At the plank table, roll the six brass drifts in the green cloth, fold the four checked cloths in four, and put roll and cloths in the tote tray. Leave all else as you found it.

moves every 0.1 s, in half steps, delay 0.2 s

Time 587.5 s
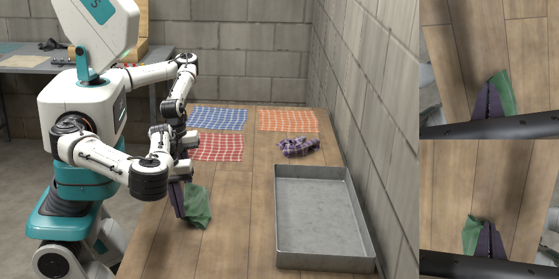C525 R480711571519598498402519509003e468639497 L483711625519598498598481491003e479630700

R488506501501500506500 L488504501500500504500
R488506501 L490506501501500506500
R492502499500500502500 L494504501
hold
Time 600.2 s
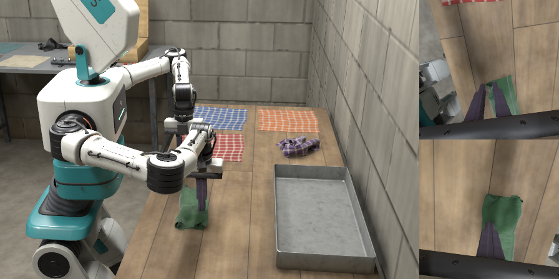C525 R495714586500600507400500509000e476641509 L480703634502599486600497491018e467630718

R499460490 L509470505502500504500
R492452483e490472481 L509466507502500504500e500490498
R485448472502500500500e480468468 L511466505e498476496
R477444460 L511468505502500502500e498474496
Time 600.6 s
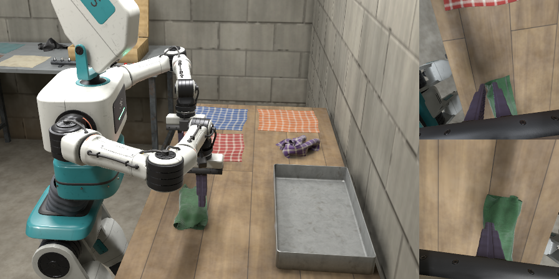C525 R495709586501600507400500509000e476639508 L481699635500599487600499491018e468628717

R475444457502500500500 L513466505
R475444455 L513466505502500500500
R475444457502500502500 L513466505
R477446458 L511468505
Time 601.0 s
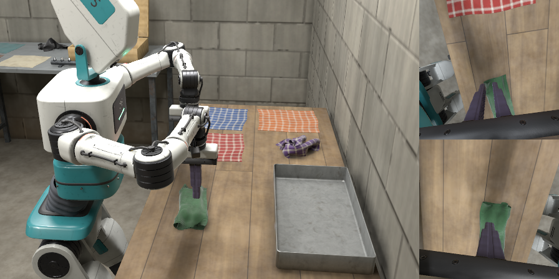C525 R492699579501600509400501509000e470633499 L483693636499599489600500491018e467624717

R480456464 L509474505
R485468474500500500500 L506480503
R492482485 L504490502502500500500
hold
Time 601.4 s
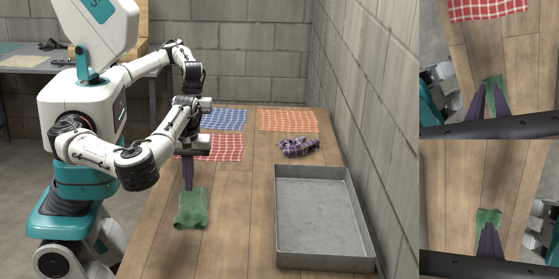C525 R486686569501599510400500509000e462629491 L486685637499599489600500491018e466621717

R500500500500500502500
hold
hold
B499500504
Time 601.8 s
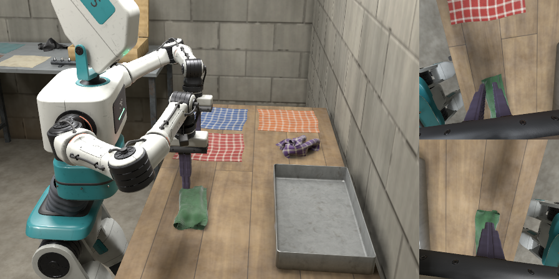C525 R485683567501599511400500509000e460628490 L487683637499599490600500491018e467620716

B498500510
B497500517
B496500524
R500500502 B495500531
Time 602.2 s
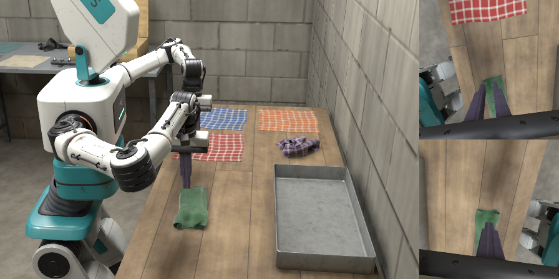C525 R485683567501599511400500508000e461628490 L486683638499599490600500492018e465620717

B494500537
L498500502 B493500543
B492499549
R500500500 B491499555
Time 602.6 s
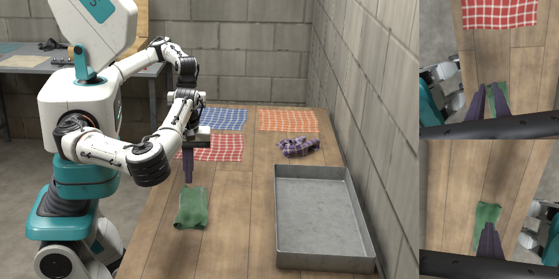C525 R486683577500599511400500499000e470628497 L480683646500599490600500502018e452620723

B490499560
B489500564
R500500502 B489500568
B488499572
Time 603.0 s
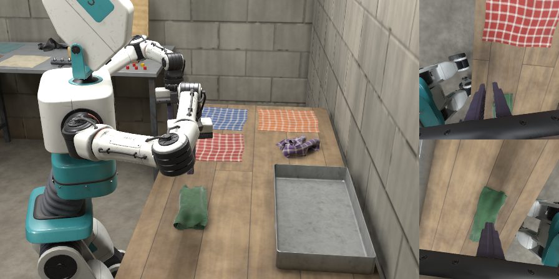C525 R486683589498599510401500485000e483628510 L470683658502599490599500516018e428620730

B487499576
B487499578
B487499580
L500500502 B487499582
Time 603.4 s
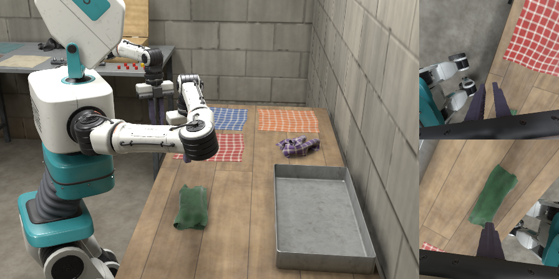C525 R482683611496599510408500461000e497628532 L450683674504599491592500540018e395620734

B486499583
B486499582
B486499582
B487499581
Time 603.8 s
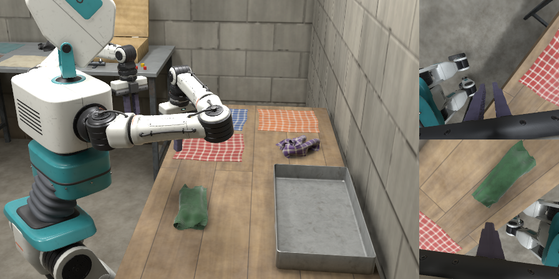C525 R472683632493599508421500439000e507628559 L426683685506599492579500561018e357620729

B487499580
B487499577
B487499574
B488499571
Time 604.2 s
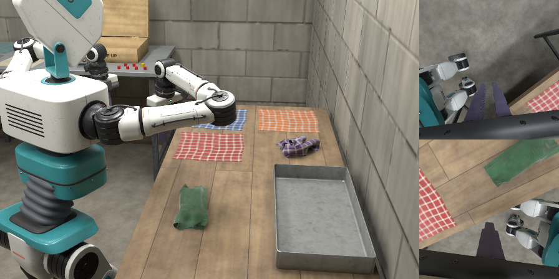C525 R458683650491599506439500421000e510628587 L399683689508599494561500579018e322620715

B489499568
B490499564
B490500559
B491500553
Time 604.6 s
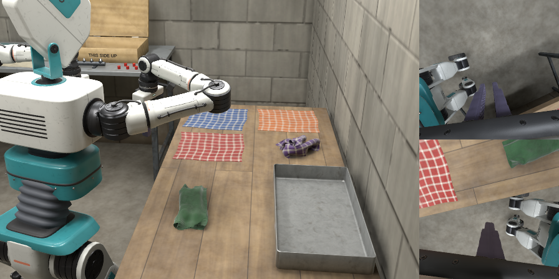C525 R442683661490599504457500409000e506628612 L376683687509599496542500591018e295620695

B492500547
R502500500 L502500500 B493500541
B494500535
B495499529
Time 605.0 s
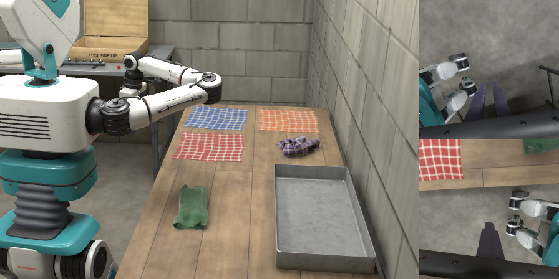C525 R428683668490599503473500404000e500628630 L359683682510599497526500596018e278620676

B497499523
L502500500 B498500516
R502500500 L502500502 B499500508
B501500502
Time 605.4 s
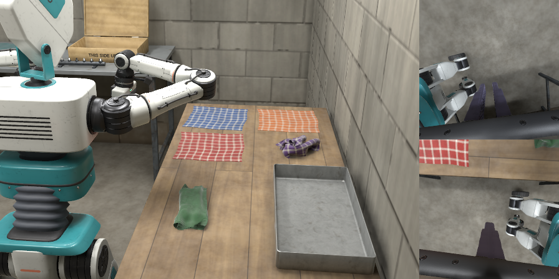C525 R420683671490599502482500402000e495628640 L350683678510599498517500598018e270620665

B505500500
B511500499
B518500500
B525500500
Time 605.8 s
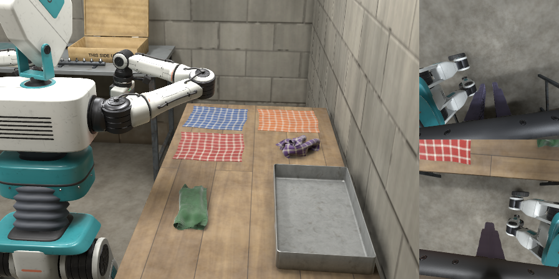C525 R419683672490599502484500401000e495628642 L349683678510599499516500599018e269620664

B532500500
B537500499
B542500499
B548500499
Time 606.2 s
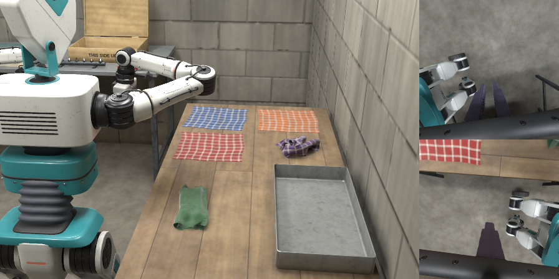C525 R420683682490599502484500401000e495628652 L350683689510599499516500599018e270620675

B553500500
B556500500
B560500499
B563500499
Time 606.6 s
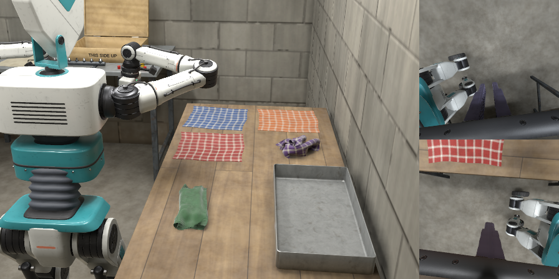C525 R422683703490599502483500401000e497628673 L352683710510599498516500599018e271620696

B566500499
B568500499
B570500499
B571500499
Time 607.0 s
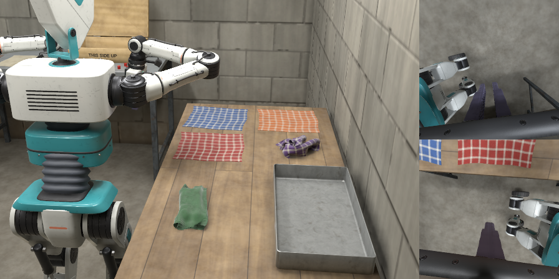C525 R424683727490599502483500401000e499628700 L354683734510599498516500599018e274620724

B572500499
B571500499
B570500499
B569500499
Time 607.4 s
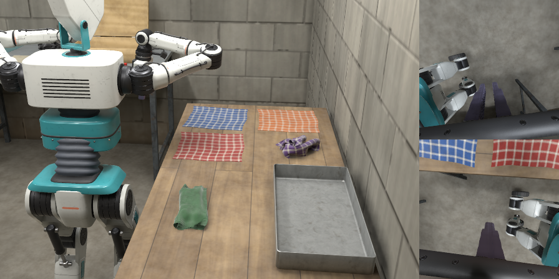C525 R427683762490599502483500401000e502628731 L357683769510599498517500599018e276620756

B567500499
B564500499
B561500499
R500500498 B557500499
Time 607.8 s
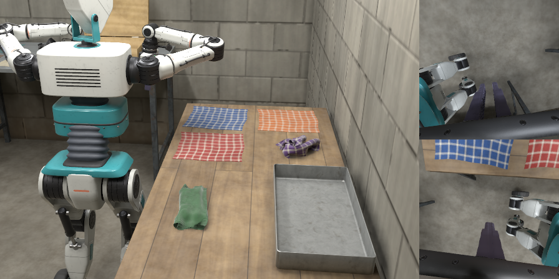C525 R429683793490599502483500402000e504628762 L359683800510599498517500599018e279620787

B553500499
B548500500
B543500500
B538500499
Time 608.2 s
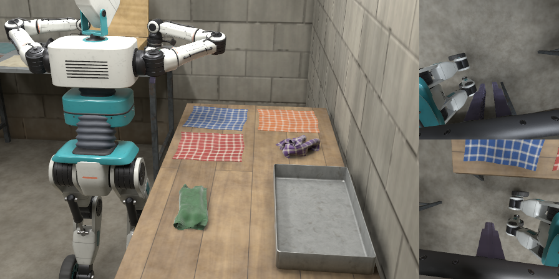C525 R432683818490599502482500402000e506628787 L362683826510599498517500598018e281620813

B532500499
B526500500
B520500500
B514500500
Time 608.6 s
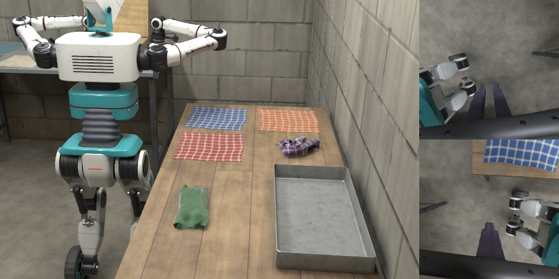C525 R433683835490599502482500402000e508628804 L363683843510599498518500598018e283620830

B507500500
B502500498
B500500494
B501500487
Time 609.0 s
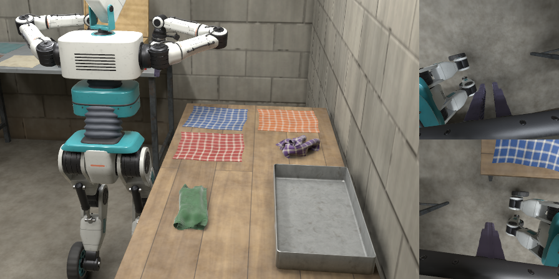C525 R434683842490599501482500402000e508628810 L364683850510599498517500598018e283620837

B502500480
B503500473
B504500467
L502500500 B504500460
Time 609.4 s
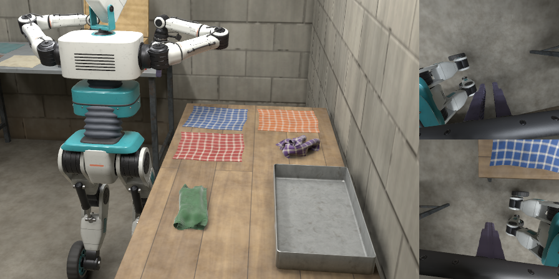C525 R437683840490599502478500402000e510628806 L367683851510599498521500598018e286620841

R502500500 B504500454
L502500500500502500500 B505499449
B506499444
B506500439
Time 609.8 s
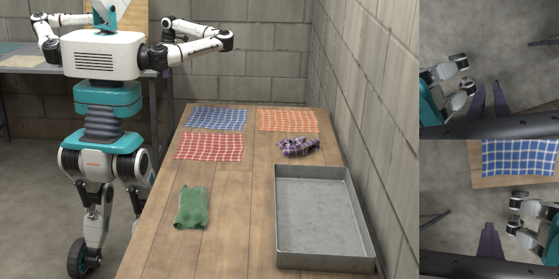C525 R447683835490599503467500406000e516629792 L379683854510599497533500594018e298620854

B506500434
B507500430
B507499427
B507499424
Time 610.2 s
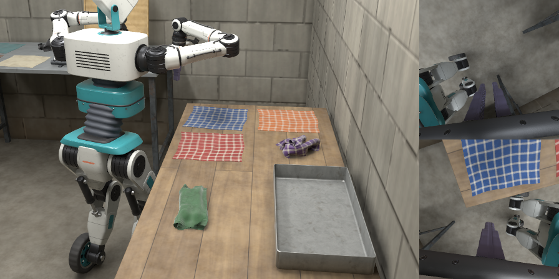C525 R461683825491599505450500413000e521629770 L398683856509599495551500586018e318620871

R500500498 B507499422
B508500420
B508500418
B508500417
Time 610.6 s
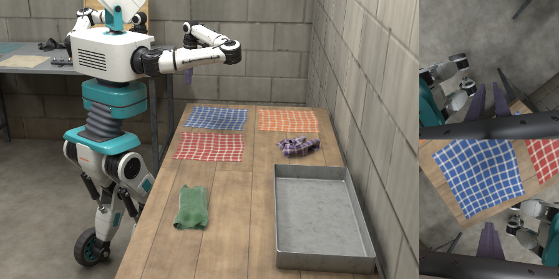C525 R475683808492599507431500427000e521629741 L421683853507599493569500572018e347620887

B508499417
B508499418
B507499419
B507499421
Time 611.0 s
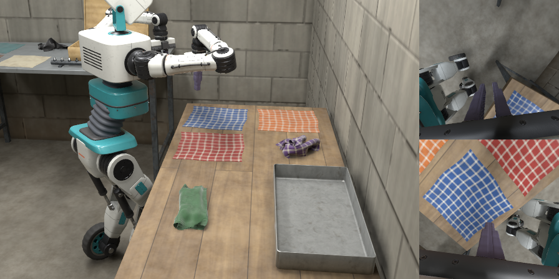C525 R486683787494599509415500447000e513629711 L445683845505599491585500552018e382620896

B507500423
B507500425
B507500428
B507499432
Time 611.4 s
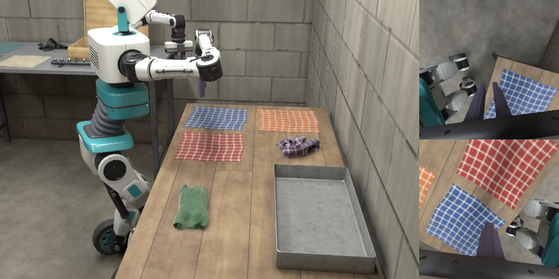C525 R491683765497599510405500470000e498629684 L466683831503599490595500530018e417620896

B506499436
B506500441
R500500500 B505500446
B505500452
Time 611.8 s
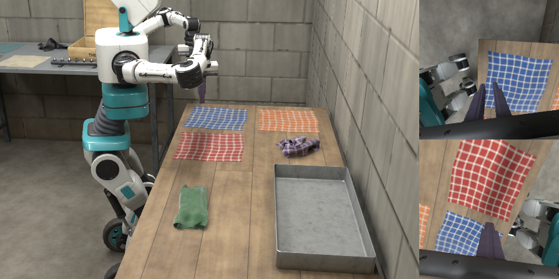C525 R491683745499599511400500491000e481629665 L480683815501599490600500509018e446620889

B504500457
B503500463
R500500502 B503500470
B502500477
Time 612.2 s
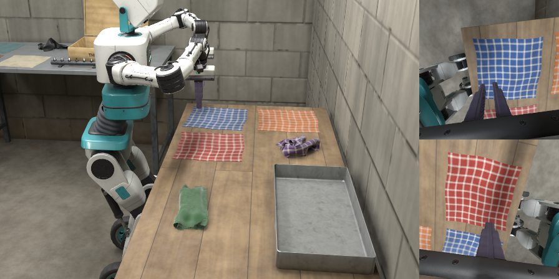C525 R489683731501599511400500506000e466629653 L488683802499599490600500493018e466620880

L500500502 B502500483
R500500502 L498500502 B501500490
B502500496
B510500500
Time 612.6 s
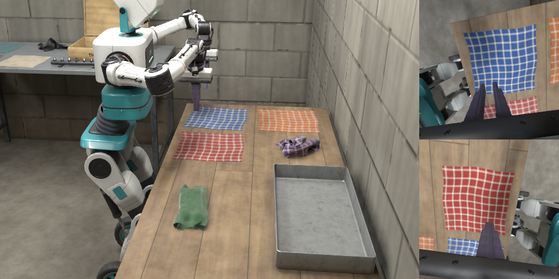C525 R487683725501599511401500513000e458629649 L491683795498599490599500486018e475620875

B521500501
B527500500
B521500500
hold
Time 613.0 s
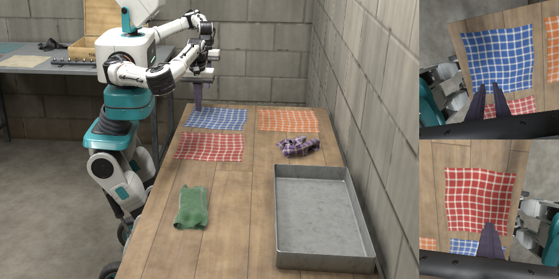C525 R490683724502599510401500514000e462629648 L496683794499599490599500485018e480620874

hold
hold
L502500500500498500500
hold
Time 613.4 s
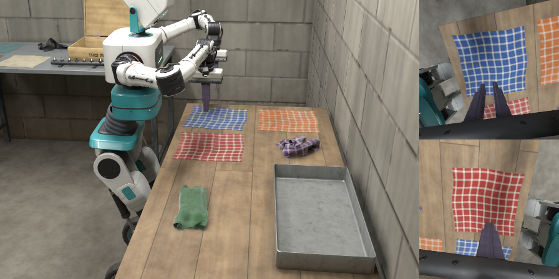C525 R496683724501599510401500514000e468629648 L501683794498599490599500485018e486620874

hold
hold
hold
hold
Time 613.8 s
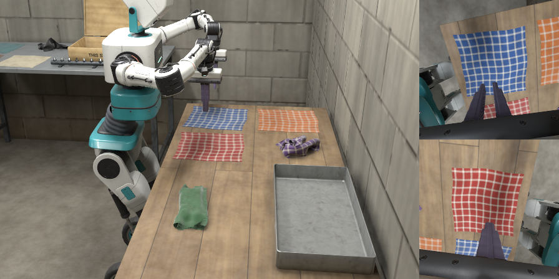C525 R496683724501599510401500514000e468629648 L501683794498599490599500486018e485620874

B505500493
B513500481
B518500474
B514500480
hold
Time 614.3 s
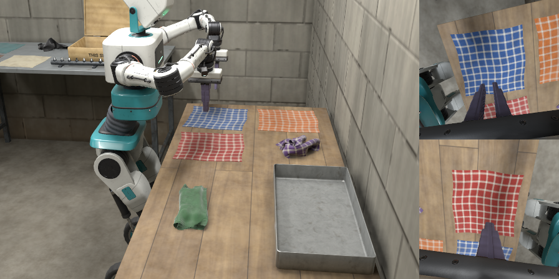C525 R497683722502599510401500517000e467629647 L504683792498599490599500484018e490620872

hold
hold
hold
hold
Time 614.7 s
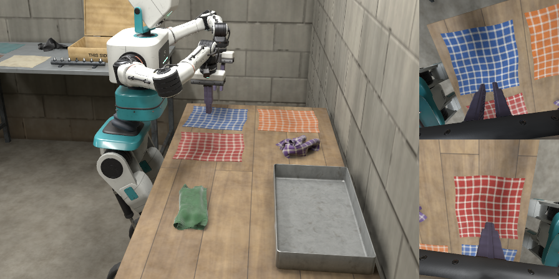C525 R499683718502599511402500520000e466629644 L509683788498599490598500480018e498620869

hold
R498510484498498500534 L494510485502498500516
R496522468496496500500 L490522465504496500500
R494532450496494500500 L486532445506494499500
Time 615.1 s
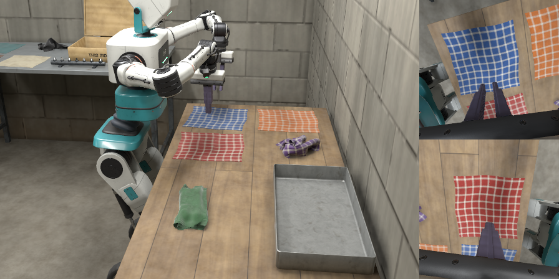C525 R499683719502599510402500520000e466629645 L509683788498599490598500480018e498620869

R495538440494494501500 L480538436506494499500
R492542432492492501500 L478542428506492499500
R492546430492492501500 L479546424506492499500e531502406
R492548430492492501500 L479548424508492497500
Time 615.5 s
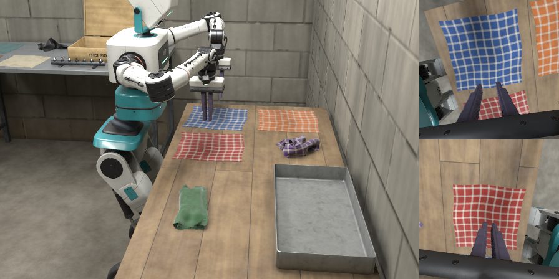C525 R498690709501600507401500516021e459632640 L505690777499600494599500484034e504621857

R494548434492492501500 L481548424508492497500
R496554444494494501500 L488554427
R497560454 L494560432
R499560470 L498560452
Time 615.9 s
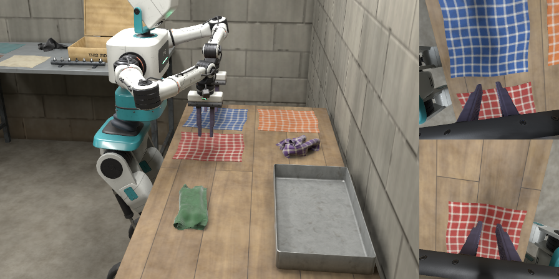C525 R496700694500600501400500510034e449637635 L501700761500600500600500490034e510622834

R498556484e490506497 L499554474
R499532494e496500498 L501534490
R502508498
R500500500
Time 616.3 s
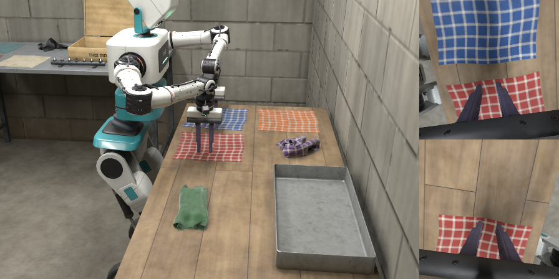C525 R496714686499600500400499509034e443640633 L500713750500600501600500491034e511630822

hold
hold
hold
R502512500 L500512500
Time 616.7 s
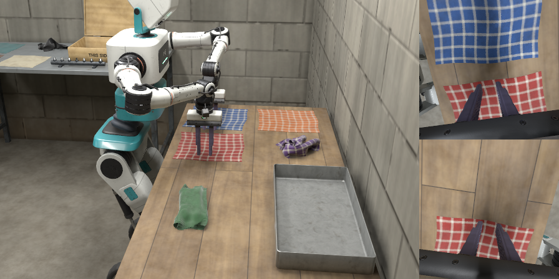C525 R496715686500600500400500509034e443640633 L500715749500600500600500491034e512631822

R502524500 L500524502e500504496
R500526500 L502526504e500504498
R500520500 L502520504e502510502
R502514500e502502502 L500516502
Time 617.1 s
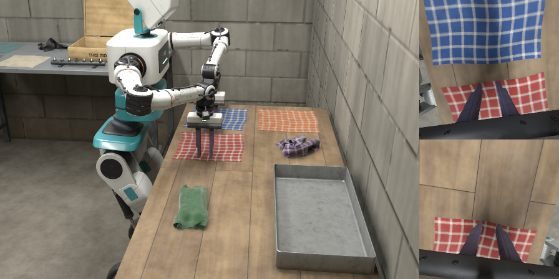C525 R496718686500600500400500509034e443641633 L500718750500600500600500491034e512632821

R500512500e500510500 L500512502
R500508500
hold
hold
